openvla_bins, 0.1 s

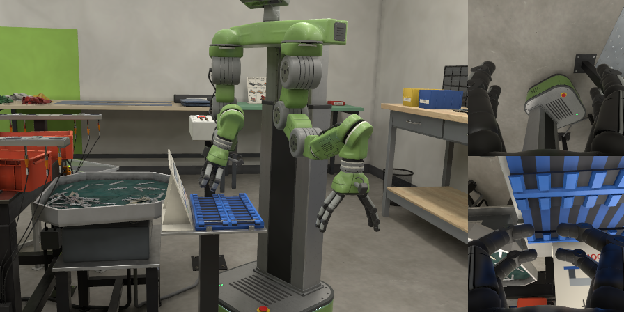R -96 109 1525, -35 93 12, 13 17 -98, 25, tips 18 -20 131, 18 20 131, -18 20 131, -18 -20 131. L 306 186 1218, -2 98 18, -99 0 -11, 126, tips 18 74 147, 18 -74 147, -18 -74 147, -18 74 147. Base. Camera 514, 2 -98 -18

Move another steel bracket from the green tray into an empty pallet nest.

112 127 142 128 125 128 50 128 128 128 128 128 128 128 128 128 128 128 128 128 128 128 128 128 128 255 128 128 128 128 128 128 128 128 128 128 128 128 128 128 128
